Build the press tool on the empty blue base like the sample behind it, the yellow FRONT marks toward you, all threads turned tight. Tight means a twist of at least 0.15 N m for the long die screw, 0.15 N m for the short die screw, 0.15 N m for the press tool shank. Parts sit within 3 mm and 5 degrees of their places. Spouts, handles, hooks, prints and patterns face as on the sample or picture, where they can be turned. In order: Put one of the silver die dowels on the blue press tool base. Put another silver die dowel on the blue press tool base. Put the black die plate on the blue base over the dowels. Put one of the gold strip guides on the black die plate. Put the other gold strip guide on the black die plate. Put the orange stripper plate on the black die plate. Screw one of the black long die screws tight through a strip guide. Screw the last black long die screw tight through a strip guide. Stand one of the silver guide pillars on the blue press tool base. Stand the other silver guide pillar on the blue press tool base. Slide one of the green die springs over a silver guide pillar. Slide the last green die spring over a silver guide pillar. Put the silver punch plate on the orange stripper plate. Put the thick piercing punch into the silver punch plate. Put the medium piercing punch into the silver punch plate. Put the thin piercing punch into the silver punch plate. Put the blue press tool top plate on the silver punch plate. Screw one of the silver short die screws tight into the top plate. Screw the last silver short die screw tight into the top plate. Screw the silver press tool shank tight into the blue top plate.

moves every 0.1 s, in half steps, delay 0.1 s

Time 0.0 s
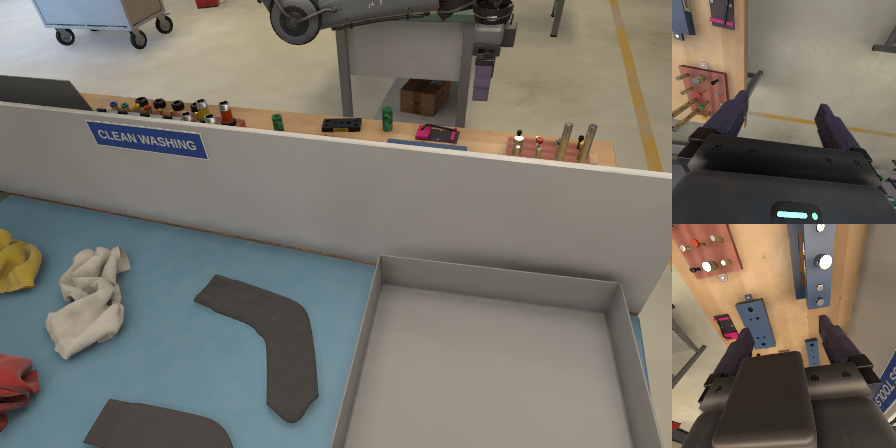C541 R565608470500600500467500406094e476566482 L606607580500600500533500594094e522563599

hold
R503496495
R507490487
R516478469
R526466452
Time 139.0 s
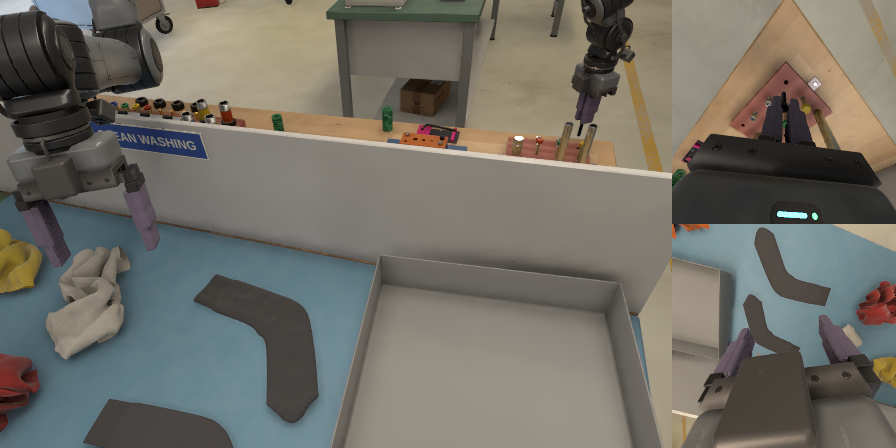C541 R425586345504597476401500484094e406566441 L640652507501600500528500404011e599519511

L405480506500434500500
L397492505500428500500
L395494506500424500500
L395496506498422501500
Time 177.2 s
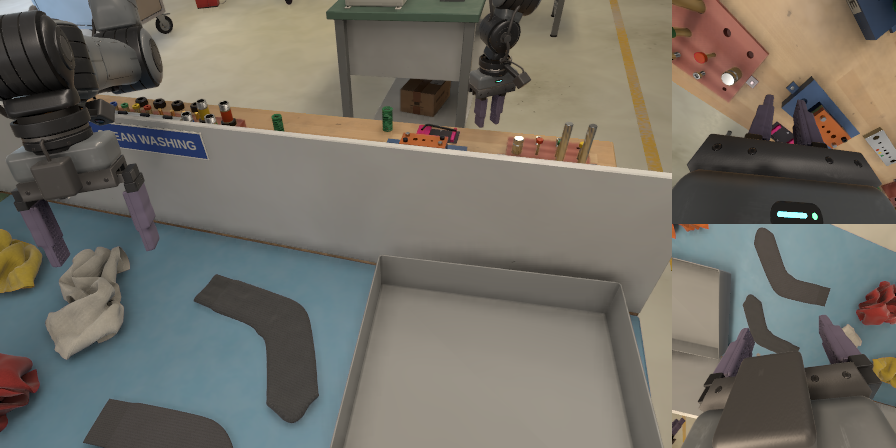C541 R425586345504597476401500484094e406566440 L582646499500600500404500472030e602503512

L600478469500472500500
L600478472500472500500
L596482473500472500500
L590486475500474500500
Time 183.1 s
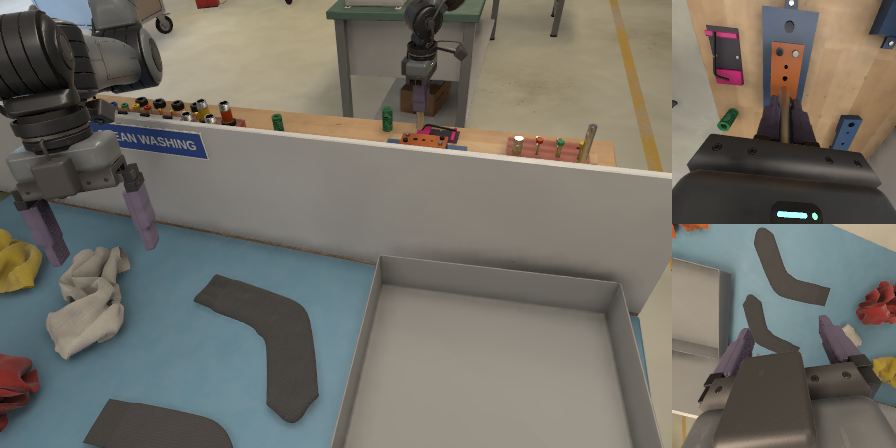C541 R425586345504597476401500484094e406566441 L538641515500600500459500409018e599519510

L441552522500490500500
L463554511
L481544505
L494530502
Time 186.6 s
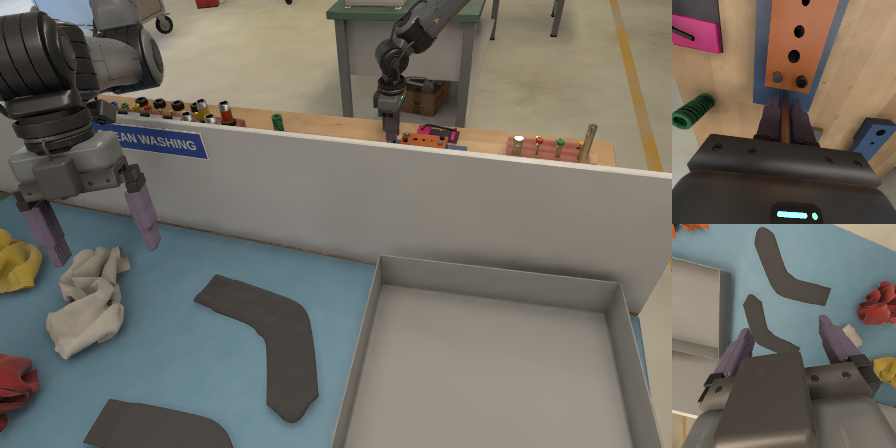C541 R425586345504597476401500484094e406566441 L524663520500600501466501406018e586545507

hold
hold
L500514497
L500504500500500500510
L500500500500500500509
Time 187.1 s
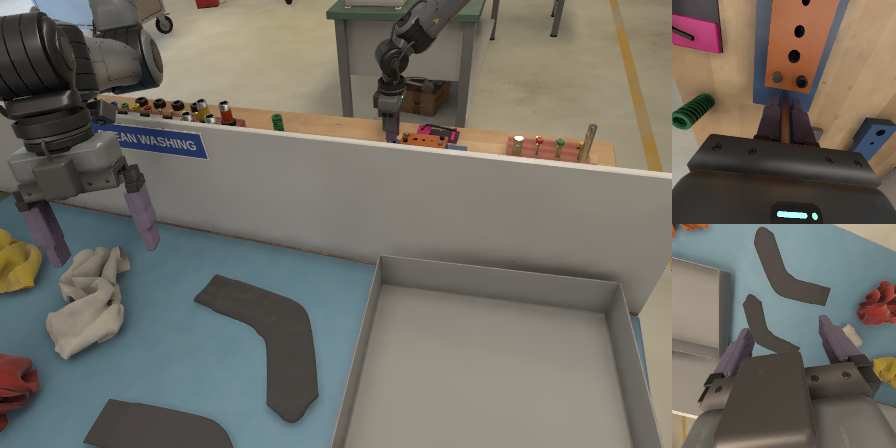C541 R425586345504597476401500484094e406566441 L524663520500600500466500406018e586545507

hold
hold
hold
hold
hold
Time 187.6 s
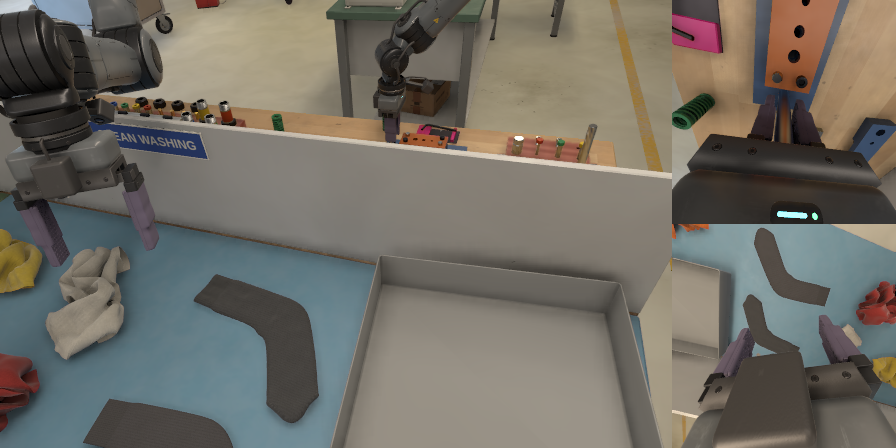C541 R425586345504597476401500484094e406566440 L524663520500600500466500406027e586544507

hold
L500488500
L500472500
L500448500e519472498
L500428500
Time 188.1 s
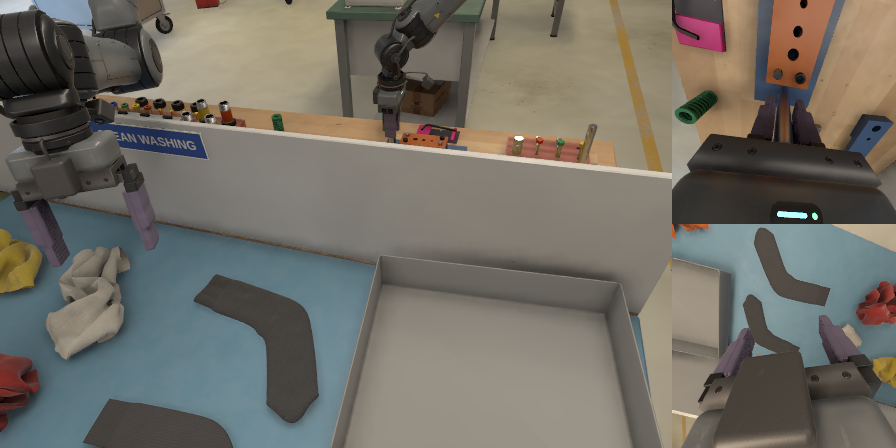C541 R425586345504597476401500484094e406566440 L523658520500600501466500406027e587543508

L502418499
L503418500
L513424497
L530436489499500498504
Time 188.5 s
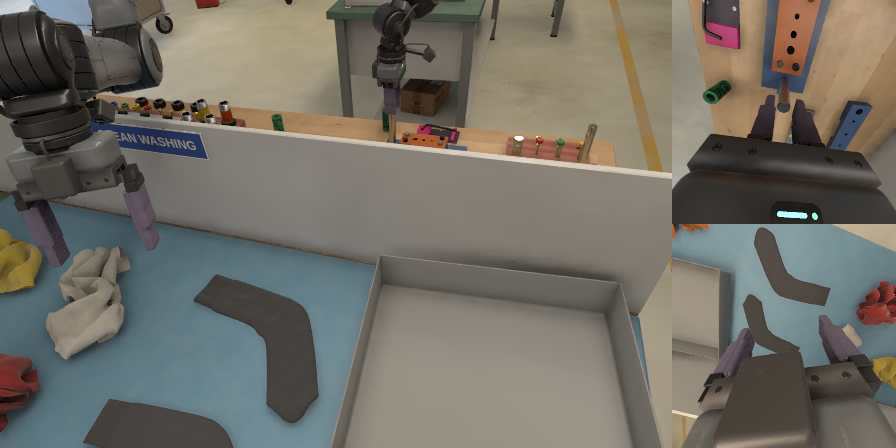C541 R425586345504597476401500484094e406566441 L524640520500600501466501406027e593533509

L561464480
L584490471
L598502466
L601504466
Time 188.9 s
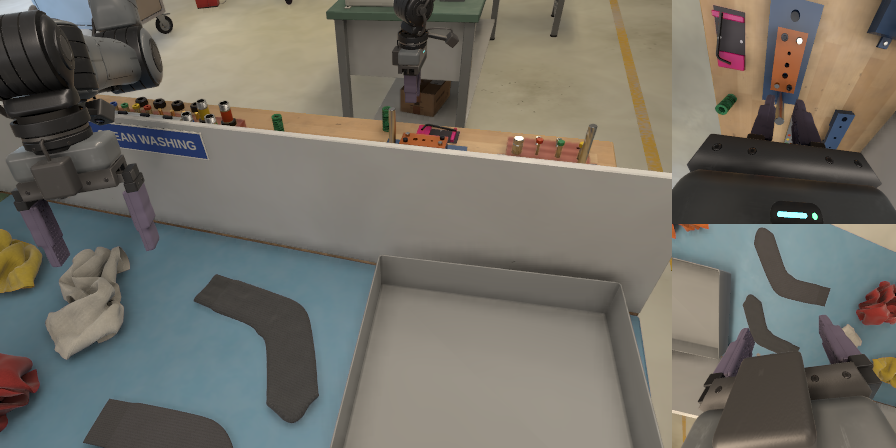C541 R425586345504597476401500484094e406566441 L538634515501600500466500406031e600516512

L602504465
L602504465
L602506465
L602506465
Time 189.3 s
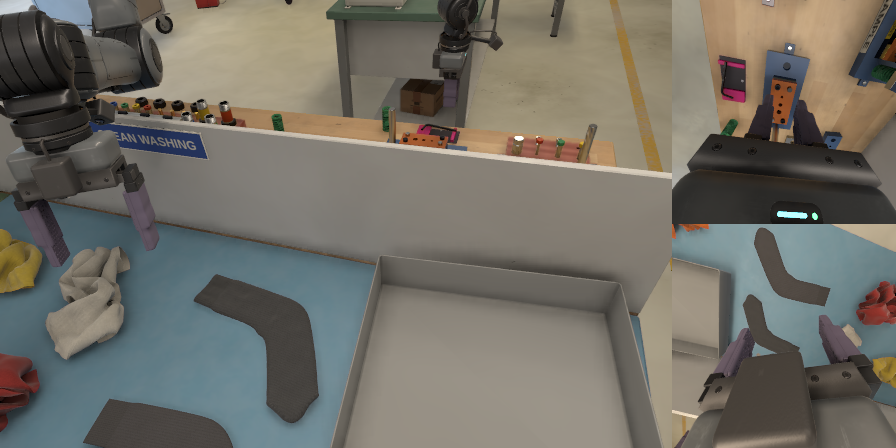C541 R425586345504597476401500484094e406566441 L561635508501600500466500406031e602501515

L602506465
L602506465
L601504466
L601504466
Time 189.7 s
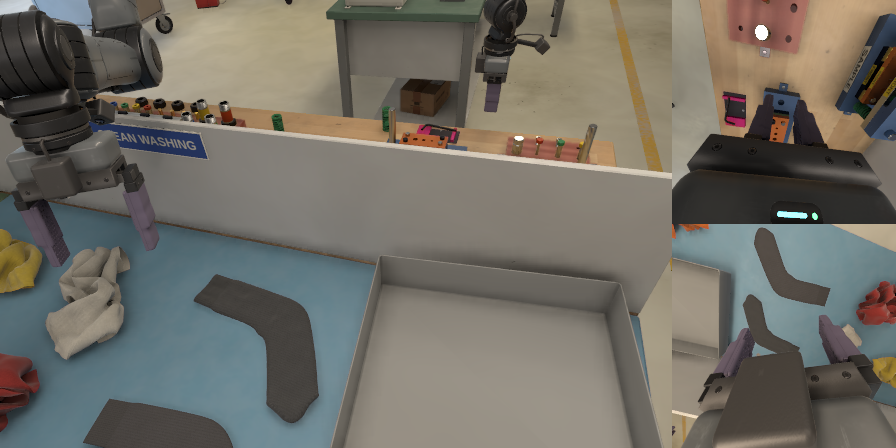C541 R425586345504597476401500484094e406566441 L584636500500600500466500406031e602494516

L601506466500500500500
L602506465
L602504465
L601504466
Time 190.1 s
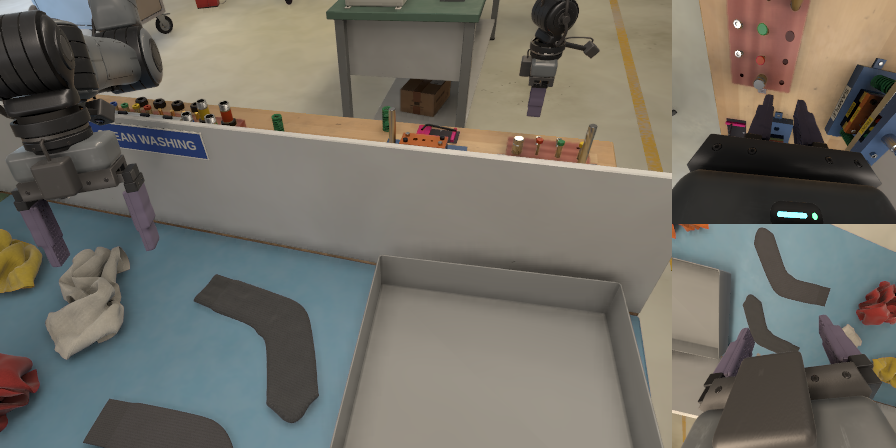C541 R425586345504597476401500484094e406566441 L606637493500600500466500406031e602495515

L598506466
L592508468
L574508474
L555508482
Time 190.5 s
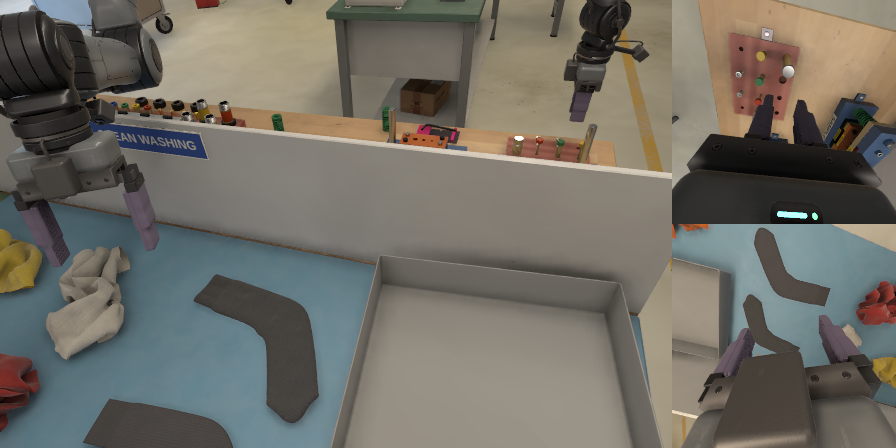C541 R425586345504597476401500484094e406566441 L627638485500600500466500406031e603501511

L536508487
L524508491
L512506496
L506504498
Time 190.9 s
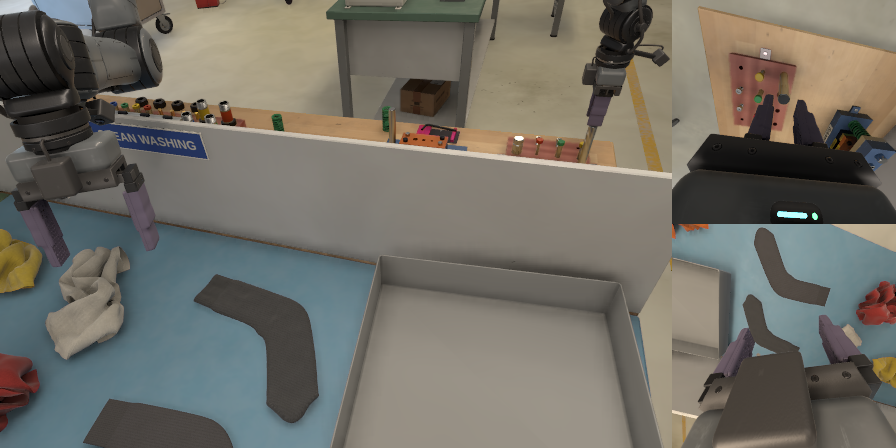C541 R425586345504597476401500484094e406566441 L634640483500600500466500406031e602506508

hold
hold
hold
L501512502
L501526502
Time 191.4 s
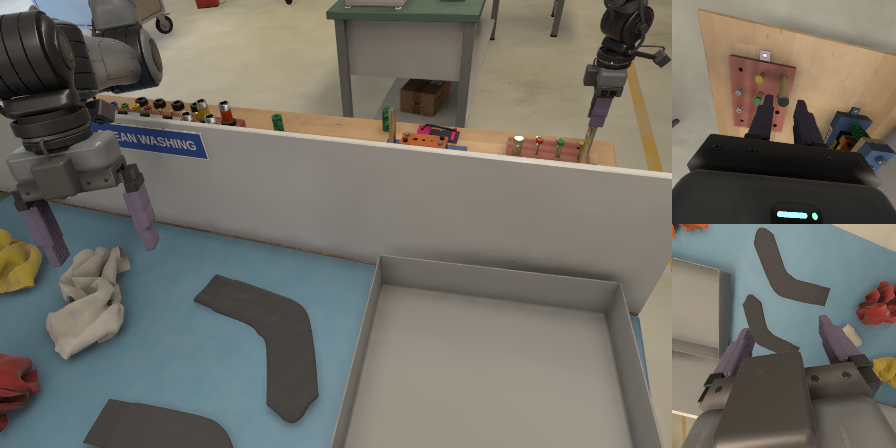C541 R425586345504597476401500484094e406566441 L635640483500600500466500406031e602506507

L500542500e495534474
L500554500
L500560497
L498562501
